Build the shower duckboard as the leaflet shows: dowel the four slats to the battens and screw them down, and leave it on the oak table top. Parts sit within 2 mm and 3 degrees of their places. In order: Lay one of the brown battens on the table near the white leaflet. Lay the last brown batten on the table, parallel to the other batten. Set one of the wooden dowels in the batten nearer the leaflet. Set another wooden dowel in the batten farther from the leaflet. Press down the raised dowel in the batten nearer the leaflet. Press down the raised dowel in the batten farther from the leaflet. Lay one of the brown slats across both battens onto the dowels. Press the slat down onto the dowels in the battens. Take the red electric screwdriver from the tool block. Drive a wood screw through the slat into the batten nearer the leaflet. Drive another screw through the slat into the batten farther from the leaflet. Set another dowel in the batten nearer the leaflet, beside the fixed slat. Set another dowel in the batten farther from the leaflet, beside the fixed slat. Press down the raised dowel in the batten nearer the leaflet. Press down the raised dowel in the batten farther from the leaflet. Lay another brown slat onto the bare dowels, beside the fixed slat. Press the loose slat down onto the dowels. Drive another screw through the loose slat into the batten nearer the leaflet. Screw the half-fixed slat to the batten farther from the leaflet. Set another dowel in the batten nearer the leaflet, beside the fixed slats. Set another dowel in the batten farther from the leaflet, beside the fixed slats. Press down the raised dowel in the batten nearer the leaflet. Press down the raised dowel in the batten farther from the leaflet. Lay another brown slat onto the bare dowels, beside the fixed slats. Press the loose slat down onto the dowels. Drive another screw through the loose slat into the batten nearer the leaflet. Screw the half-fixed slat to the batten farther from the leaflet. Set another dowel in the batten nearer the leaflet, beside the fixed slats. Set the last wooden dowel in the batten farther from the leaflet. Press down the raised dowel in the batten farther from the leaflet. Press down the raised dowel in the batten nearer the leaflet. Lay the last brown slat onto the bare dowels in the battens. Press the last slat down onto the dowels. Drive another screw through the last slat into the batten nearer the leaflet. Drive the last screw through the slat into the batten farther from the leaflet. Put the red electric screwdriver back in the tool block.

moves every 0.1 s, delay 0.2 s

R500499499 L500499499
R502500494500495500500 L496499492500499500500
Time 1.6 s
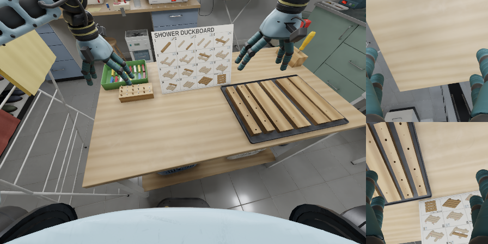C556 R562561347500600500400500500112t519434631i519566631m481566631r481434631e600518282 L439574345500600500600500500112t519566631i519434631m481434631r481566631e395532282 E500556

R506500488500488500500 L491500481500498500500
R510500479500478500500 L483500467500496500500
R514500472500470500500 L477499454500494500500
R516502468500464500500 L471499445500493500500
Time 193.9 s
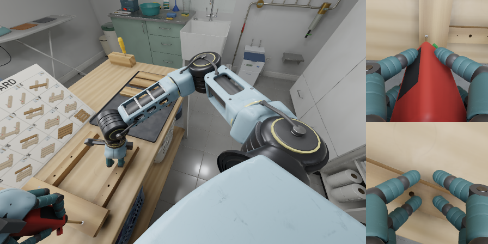C551 R435627303470595497489500599014t519485631i519515631m481515631r481485631e516556341 L424592252501600500527500596016t521515629i519483629m481484629r481518630e387545186 E456552

hold
hold
hold
R501496500t500498500i500503500m500506502r500487503 L499506499
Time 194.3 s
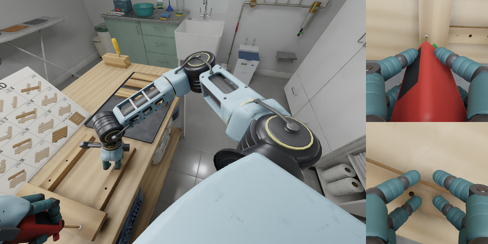C551 R434627302470595496487500599014t519485631i519515631m481515631r481485631e513556341 L424592250501600500525500597016t521515629i519483629m481484629r481518630e388545183 E454552

R501485501 L500498500e500496499
R501474507500502501500m500505501r500488502 L501488501
R504467515500505501500m500499499r500502499 L504477503500503500500
R509464531501511502500r500508498 L512465510501507501500
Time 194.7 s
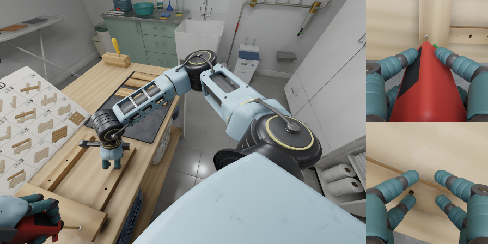C551 R435622302471596496488500599018t519483631i519517631m481520633r481474634e516553341 L425591250502600499526501597017t520516629i519483629m481483630r481518630e390543183 E454552

R513464546501515503500t500502500i500498500m500495499r500511498 L519460518501511501500
R515472561502519504500t500506498i500491497m500488496r500513495e535486507 L525457526501515501500
R516482570502520504500t500502500i500498500m500497499r500505499 L527457530500516500500
R517492575502521503500t500507498i500490497m500489496r500512496 L526461528500515500500
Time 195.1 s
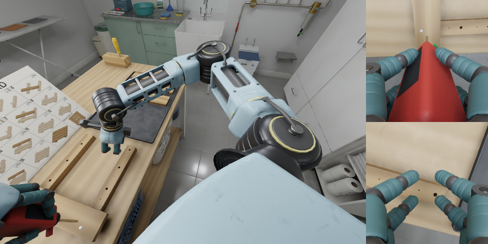C551 R438610317467594502504499600014t519485631i519515630m481515631r481484631e526548344 L429578255501600500537500593017t520516629i519483629m481483630r481518630e390537192 E454552

R517497574502520503500t500498501i500502501m500503501r500498501 L522467524501513500500e511479534
R515499566502518503500r500497501 L517475517501510500500
R513500556502516503500i500505502 L512482510501507500500
R509500542502512502500 L507490504
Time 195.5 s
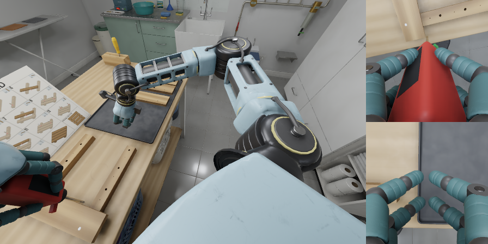C551 R443608342465593512528498596010t519486631i519512630m481512630r481487630e538548344 L437565264500600500551500586017t520516629i519483629m481483630r481518630e394529204 E454552

R507501529502509501500
R503501515
R502500506
hold
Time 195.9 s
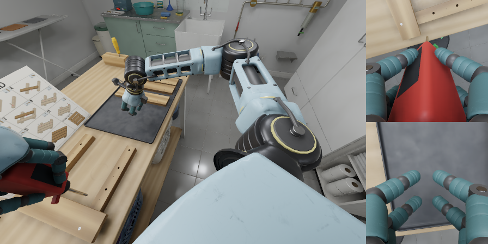C551 R446608355465592517540498592014t519485631i519515631m481515631r481485631e541548345 L439563266500600500554500584017t520516629i519483629m481483630r481518630e395528207 E454552

Lt498469481m500544465r500455465
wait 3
R500500498 L500500498
R499501497 L500500497
hold
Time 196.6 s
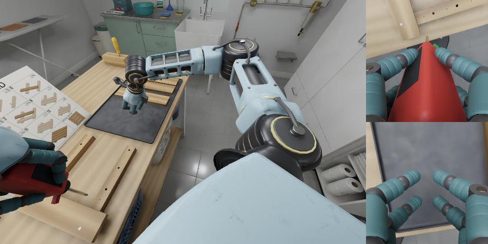C551 R446608355465592518540497592014t519485631i519515631m481515631r481485631e541548345 L439563266500600500554500584017t520516629i519483629m481483630r481518630e395528207 E454552

R500500498
hold
hold
B499500503
B496501512
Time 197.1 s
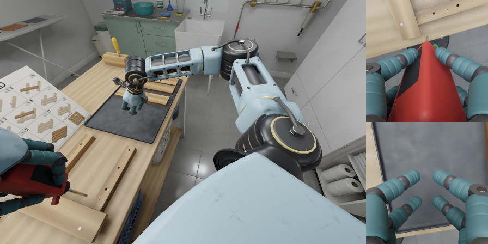C551 R445608355465592518540497592014t519485631i519515631m481515631r481485631e541548345 L439563265500600500554500584017t520516629i519483629m481483630r481518630e394528206 E454552

B492503526
B488504539
B485505551
B482506561
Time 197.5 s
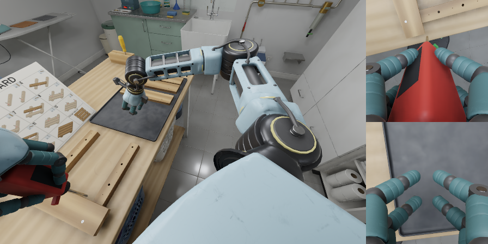C551 R446608355465592518540497592014t519485631i519515631m481515631r481485631e541548344 L439563265500600500554500584017t520516629i519483629m481483630r481518630e394528205 E454552

B479506568
B478506572
B478507574
L501499499 B478507574
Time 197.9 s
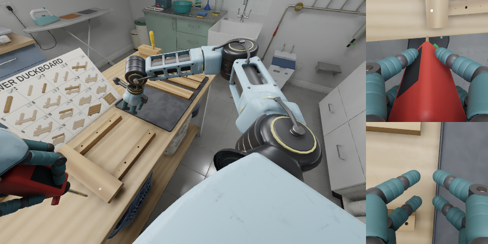C551 R446608355466592518540497592014t519485631i519515631m481515631r481485631e541548345 L439563265500600500554500584017t520516629i519483629m481483630r481518630e395528206 E454552

B478507571
B480506566
B483505557
B486504547
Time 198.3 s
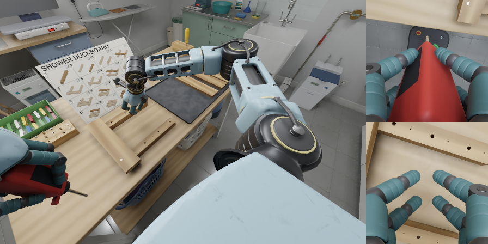C551 R446608355466592518540497592014t519485631i519515631m481515631r481485631e541549345 L439564266501600500554500584017t520516629i519483629m481483630r481518630e395528207 E454552

B489504535
B493502522
B498502510
B502507511
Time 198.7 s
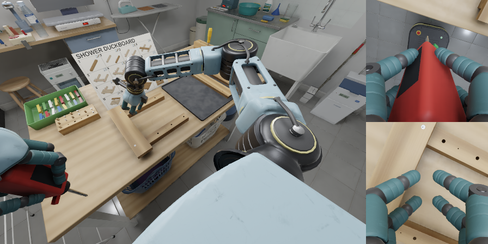C551 R445608355466592518540497592014t519485631i519515631m481515631r481485631e541549345 L438564266500600500554500584017t520516629i519483629m481483630r481518630e394528207 E454552

B506517523
B510529540
B512539554
B513545563
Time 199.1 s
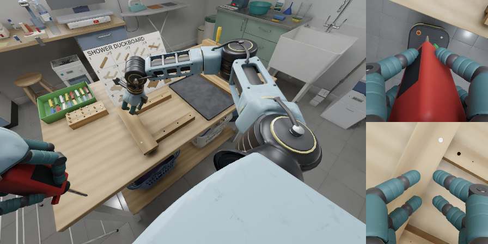C552 R444608354465592517540498592014t519485631i519515631m481515631r481485631e538548343 L438563265500600499554501584017t520516629i519483629m481483630r481518630e391528204 E454552

B514548567
B514548568
B513545563
B511539554
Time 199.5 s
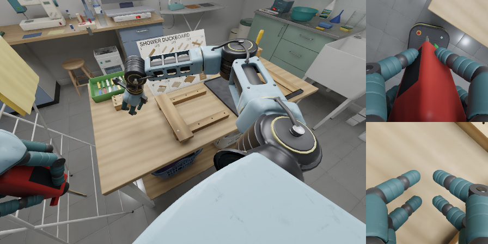C551 R446608355466592518540497592014t519485631i519515631m481515631r481485631e542548345 L439564265501600500554500584017t520516629i519483629m481483630r481518630e395528206 E454552

B509530542
B506518527
B503507511
hold
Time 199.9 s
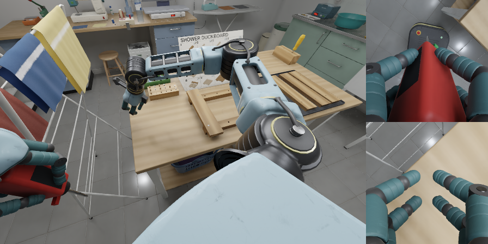C551 R446608355466592518540496592014t519485631i519515631m481515631r481485631e545548346 L439564265501600500554499584017t520516629i519483629m481483630r481518630e397528209 E454552

hold
hold
hold
R497499497500500500500
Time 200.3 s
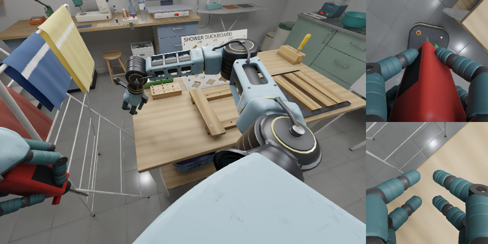C551 R445608355465592518540497592014t519485631i519515631m481515631r481485631e540548344 L438563265500600500554500584017t520516629i519483629m481483630r481518630e393528206 E454552

hold
hold
hold
Li499545466m499545464r499455466
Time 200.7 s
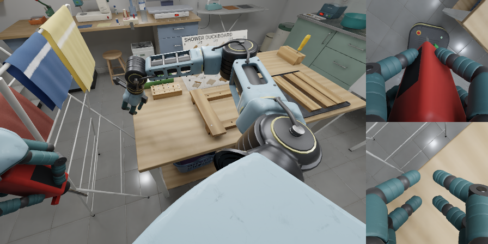C551 R445608355465592518540497592014t519485631i519515631m481515631r481485631e541549345 L439564266501600500554500584017t520516629i519483629m481483630r481518630e395528207 E454552

hold
hold
R503499512500504501500
R507499527501508501500
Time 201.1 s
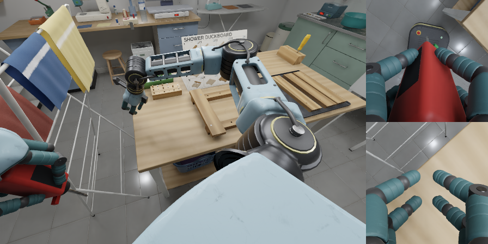C551 R445608355465592518540497592014t519485631i519515631m481515631r481485631e541549345 L439563265500600500554500584017t520516629i519483629m481483630r481518630e394528206 E454552

R511499545501513502500
R513499556502516503500
R514499564502519504500
R515500567503520504500
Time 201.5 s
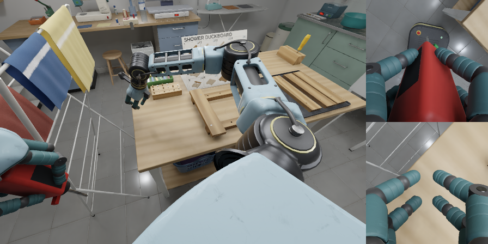C551 R448608366466592522549498587014t519485631i519515631m481515631r481485631e542549345 L439563265500600500554500584017t520516629i519483629m481483630r481518630e394528206 E454552

R516504567503520503500
R515508564503520503500
R513512556503518503500
R511514547502515503500
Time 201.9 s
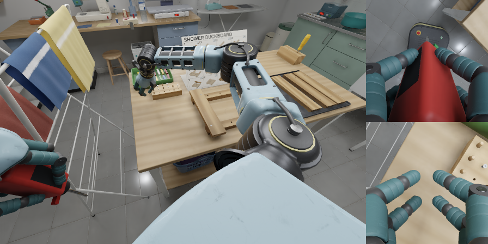C551 R452609390468590531568499573014t519485631i519515631m481515631r481485631e542551345 L439563265500600500554500584017t520516629i519483629m481483630r481518630e394528206 E454552

R508511534502511502500
R506508523502508502500
R503504512
hold
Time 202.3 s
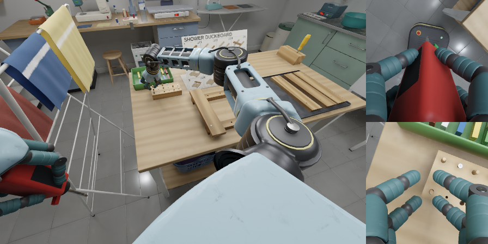C551 R456614407472588538580500559014t519485631i519515631m481515631r481485631e536554344 L439563265500600500554500584017t520516629i519483629m481483630r481518630e394528206 E454552

R500499500501501500500
hold
hold
R501499498
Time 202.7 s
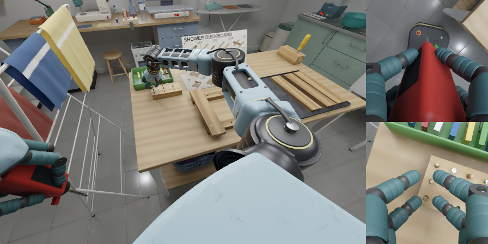C551 R456615409472588539582500558014t519485631i519515631m481515631r481485631e535554344 L439563265500600500554500584017t520516629i519483629m481483630r481518630e394528206 E454552

hold
R501504498
R499512497 Lt499469481i499544466m499545463r499455466
R499517496
R499516496
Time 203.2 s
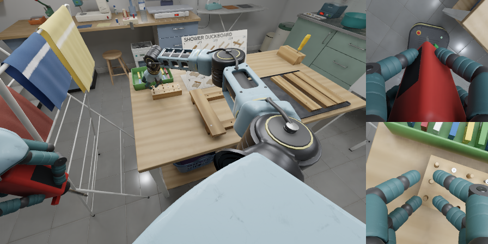C551 R456616409472588539582500558014t519485631i519515631m481515631r481485631e535555344 L439563265500600500554500584016t521516629i519483629m481483630r481518630e394528206 E454552

R500513497
R500510498
R500507498
hold
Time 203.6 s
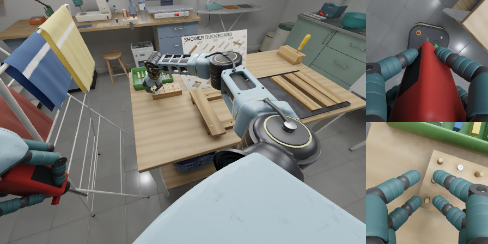C551 R456621408473588539582500558014t519485631i519515631m481515631r481485631e534557344 L439564265500600500554500584016t521515629i519483629m481484630r481518630e394528206 E454552

hold
hold
R501499499
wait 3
R501499499t500505500i500495500m500496500r500504500
hold
Rt500505500i500495500m500496500r500499500
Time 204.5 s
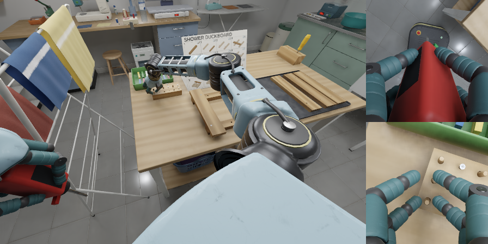C551 R456623408472588539582500558014t519485631i519515631m481515631r481485631e534558344 L439564265500600500554500584016t521515629i519483629m481484630r481518630e394528206 E454552

Rt500505500i500495500m500496500r500499500
Rt500505500i500495500m500496500
Rt500505500i500495500m500496500
Rm500496500
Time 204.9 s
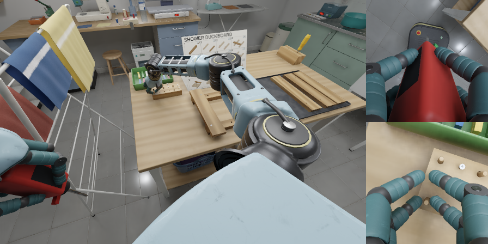C551 R456623408472588539582500558000t519492631i519508631m481510631r481485631e534558344 L439564265500600500554500584016t521515629i519483629m481484630r481518630e394528206 E454552

Rt500502499i500498499m500499499r500502499
Rt500504498i500494497m500496498r500506498
hold
hold
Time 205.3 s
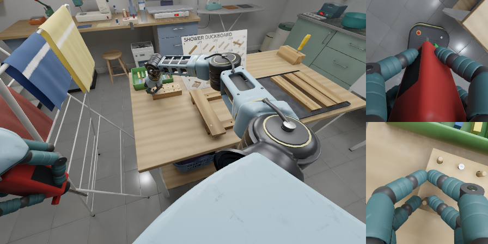C551 R456623408472588539582500558000t519494631i519507632m481508631r481485631e534558344 L439563265500600500554500584016t521515629i519483629m481484630r481518630e394528206 E454552

hold
hold
hold
hold
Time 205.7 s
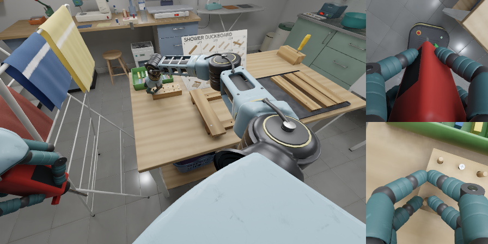C551 R456623408472588539582500558000t519494631i519507631m481508631r481487631e534558344 L439563265500600500554500584016t521515629i519483629m481484630r481518630e394528206 E454552

Rt500503499
hold
hold
Ri500495498
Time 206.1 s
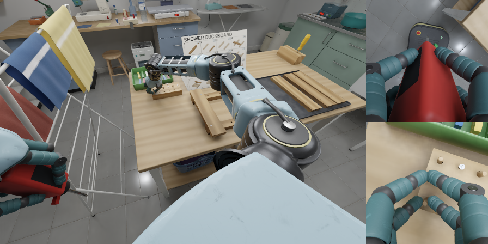C551 R456623408472588539582500558000t519494631i519507631m481508631r481487631e534558344 L439563265500600500554500584016t521515629i519483629m481484630r481518630e394528206 E454552

hold
Rt500502498
hold
Ri500496498
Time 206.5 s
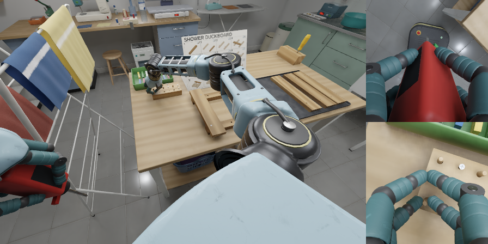C551 R456623408472588539582500558000t519494631i519507631m481508631r481487631e534558344 L439563265500600500554500584016t521515629i519483629m481484630r481518630e394528206 E454552

hold
Ri500496498
hold
hold
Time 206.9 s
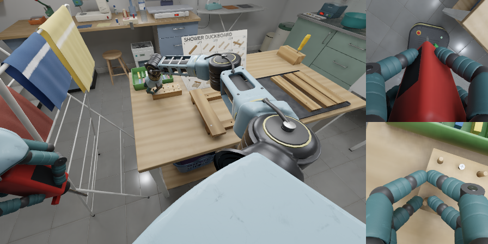C551 R456623408472588539582500558000t519493631i519506631m481508631r481487631e534558344 L439563265500600500554500584016t521515629i519483629m481484630r481518630e394528206 E454552

hold
hold
Rt500502499
Ri500497498
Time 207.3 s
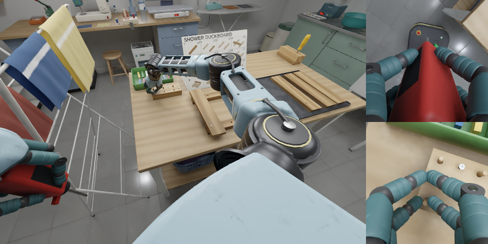C551 R456623408472588539582500558000t519493631i519506631m481508631r481487631e534558344 L439563265500600500554500584016t521515629i519483629m481484630r481518630e394528206 E454552

hold
hold
hold
hold
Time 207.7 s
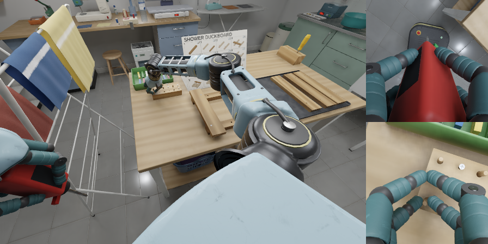C551 R456623408472588539582500558000t519493630i519506631m481508631r481487631e534558344 L439563265500600500554500584016t521515629i519483629m481484630r481518630e394528206 E454552

hold
R500493498e498494500
R500486498
R501480498
